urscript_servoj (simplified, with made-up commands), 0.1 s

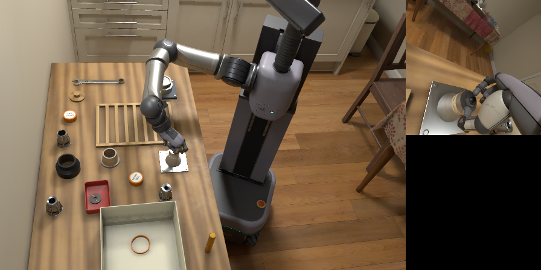R joints 142 77 38 99 134 74 111, 426 -271 70, -1 -1 -100, 15 99 -1, 15, tips 14 19 91, 14 58 92, 6 37 55, -9 34 49. Torso joints 678. Base. Camera 1262 -54 1164, -65 -10 -75, -30 94 13
servoj([2.4852, 1.3358, 0.6669, 1.7365, 2.3413, 1.2830, 1.9353])
rq_move(206)
set_thumb([0.014, 0.019, 0.091])
set_index([0.014, 0.058, 0.092])
set_middle([0.006, 0.037, 0.055])
set_ring([-0.009, 0.034, 0.049])
set_torso([0.678])
set_base([0.000, 0.000, 0.0000])

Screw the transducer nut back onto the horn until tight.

servoj([2.2932, 1.0950, 0.7395, 1.5234, 2.5168, 1.5716, 1.3329])
rq_move(200)
set_thumb([0.014, 0.020, 0.091])
set_index([0.014, 0.061, 0.092])
set_middle([0.006, 0.037, 0.060])
set_ring([-0.009, 0.034, 0.054])
set_base([0.000, 0.000, 0.0002])
